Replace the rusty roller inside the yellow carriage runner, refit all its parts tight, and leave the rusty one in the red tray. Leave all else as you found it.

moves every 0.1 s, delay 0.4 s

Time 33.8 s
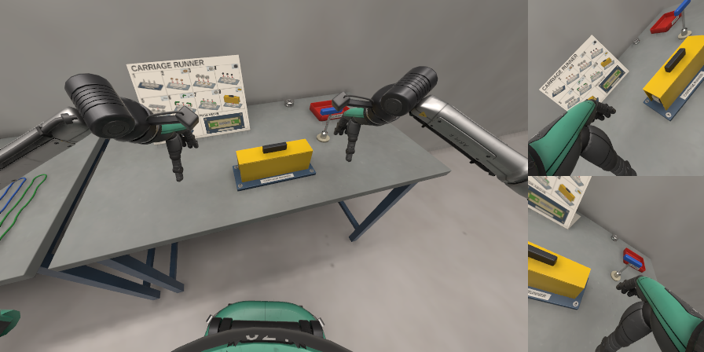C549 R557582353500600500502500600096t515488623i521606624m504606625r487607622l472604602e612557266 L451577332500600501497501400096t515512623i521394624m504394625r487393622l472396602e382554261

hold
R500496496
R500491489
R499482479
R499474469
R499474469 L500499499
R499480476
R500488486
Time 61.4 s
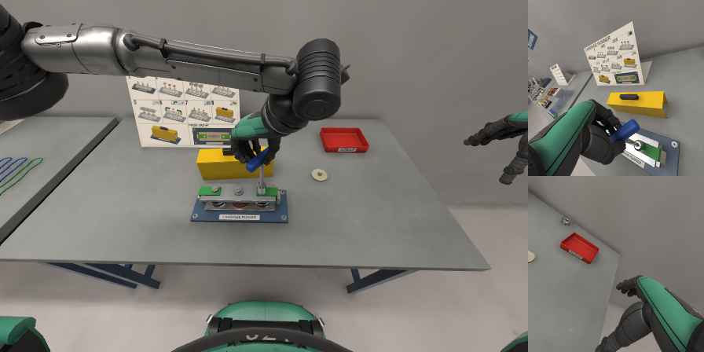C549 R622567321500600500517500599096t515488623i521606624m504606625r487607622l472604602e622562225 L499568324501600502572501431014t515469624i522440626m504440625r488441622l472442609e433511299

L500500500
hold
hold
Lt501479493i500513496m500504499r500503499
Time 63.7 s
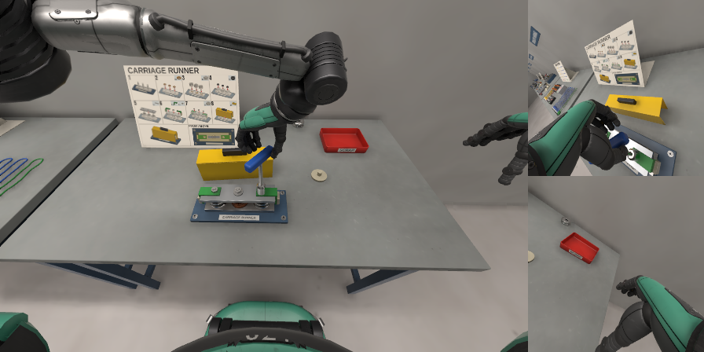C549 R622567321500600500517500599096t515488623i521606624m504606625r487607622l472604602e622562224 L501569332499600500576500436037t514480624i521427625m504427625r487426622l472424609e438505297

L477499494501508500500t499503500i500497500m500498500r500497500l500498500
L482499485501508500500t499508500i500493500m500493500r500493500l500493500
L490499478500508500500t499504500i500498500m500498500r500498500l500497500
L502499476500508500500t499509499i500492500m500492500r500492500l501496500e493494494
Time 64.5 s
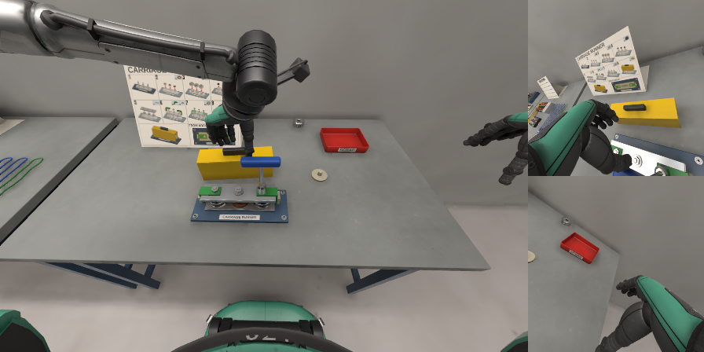C549 R622567321500600500517500599096t515488623i521606624m504606625r487607622l472604602e622562225 L485568332500600501560500420063t516494625i521416625m504416625r487415622l472412610e419504292

L526500520500508500500
L516500527500508500500t501501500l500499500
L504499530500508499500t502499501e500502501
L491499528501507499500t502497501
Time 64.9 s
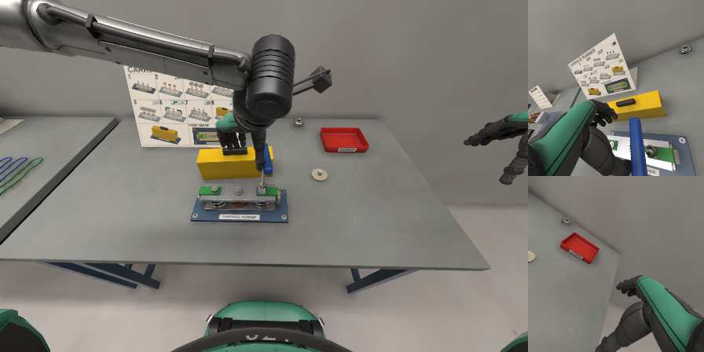C549 R622567320500600500517500599096t515488623i521606624m504606625r487607622l472604602e622562225 L495568327500600500549500413081t514503623i521408625m504408625r487407622l472406607e426503294

L481499522501507499500t502495501
L475500510501508500500t501494501
L474499499501508500500t500494501
L483499496t499495501
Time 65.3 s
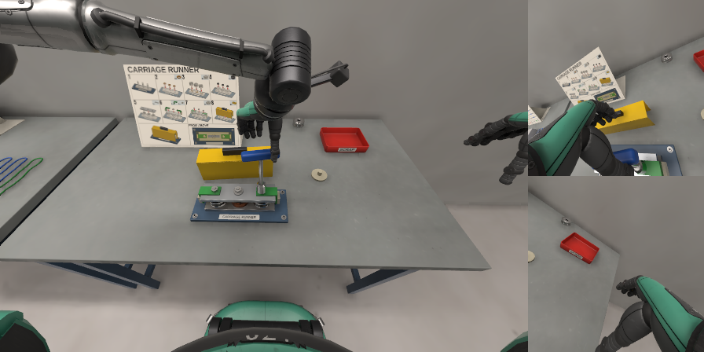C549 R622567320500600500517500599096t515488623i521606624m504606625r487607622l472604602e622562224 L500568338500600500538500408084t514507623i521407625m504407625r487407622l473406607e427504295

hold
hold
hold
L496500489499504500500t499501500
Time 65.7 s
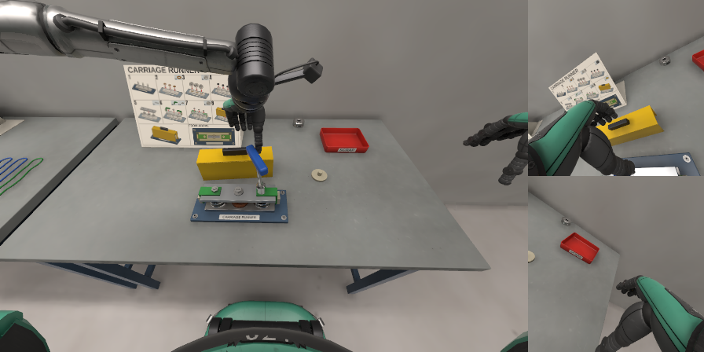C549 R622567321500600500517500599096t515488623i521606624m504606625r487607622l472604602e622562224 L491568342500600501528501404078t516500624i521407625m504407625r487407622l473406608e416506292

L492500477500507500500
L499499471500508500500t499502499e487497492
L511499472500508500500t499502499e499494497
L523499479500508500500t499503499e511494503
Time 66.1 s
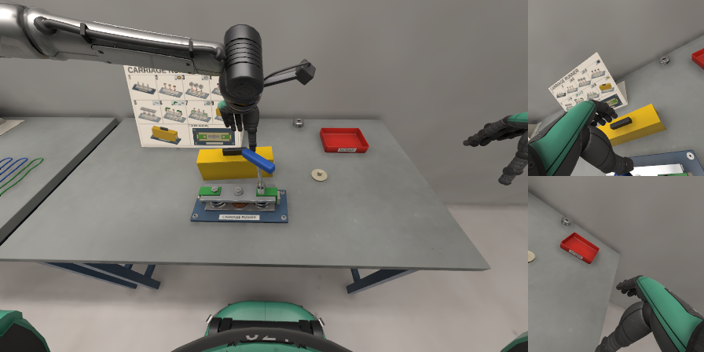C549 R622567321500600500517500599096t515488623i521606624m504606625r487607622l472604602e622562225 L490568342500600501528501404076t516498625i521407625m504407625r487407622l473406608e416506292

L531500489499508500500e519496508
L533500502499508500500
L530499513500508500500t501502500
L520499522500508500500
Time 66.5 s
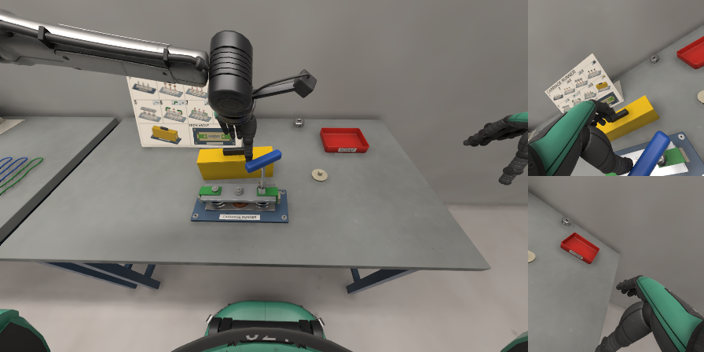C549 R622567321500600500517500599096t515488623i521606624m504606625r487607622l472604602e623562225 L492568330500600501515501401076t515498624i521407625m504407625r487407622l473406608e414504290

L510500528500508499500t502500500
L497500528500508499500
L485499524501508499500t501498500e486504496
L477499513501508500500t501497501
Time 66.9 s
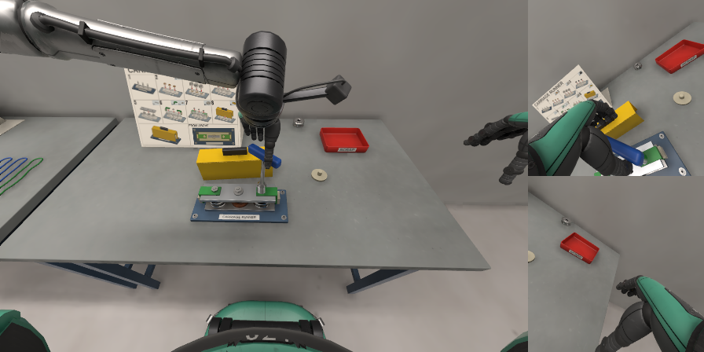C549 R622567320500600500517500599096t515488623i521606624m504606625r487607622l472604602e622562225 L505567332500600501503501400079t514502624i521407625m504407625r487407622l473406608e422505294

L473499501501508500500t500497501
L476500488500507500500
L483500479500508499500t498499500
L495499472500508500500
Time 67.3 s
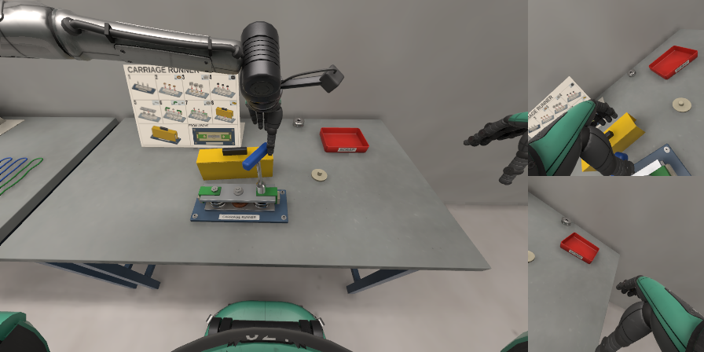C549 R622567320500600500517500599096t515488623i521606624m504606625r487607622l472604602e622562224 L502567343500600500491500400079t516502624i521407625m504407625r487407622l473406608e417507292

L506499470500508500500e494496494
L519499475500508500500t499502499
L528499483499508500500
L532500494499508500500
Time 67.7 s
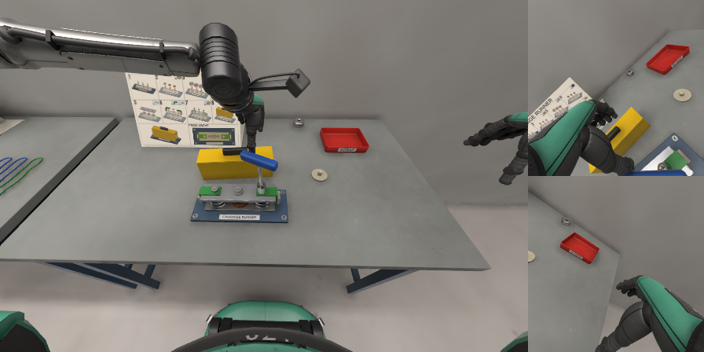C549 R622567320500600500517500599096t515488623i521606624m504606625r487607622l472604602e622562225 L494567337501600501480501402076t516498625i521407625m504407625r487407622l473406608e406509287

L531500506500508500500t501502500
L524500518500508500500e520500510
L515499525500508500500
L502499527500508499500
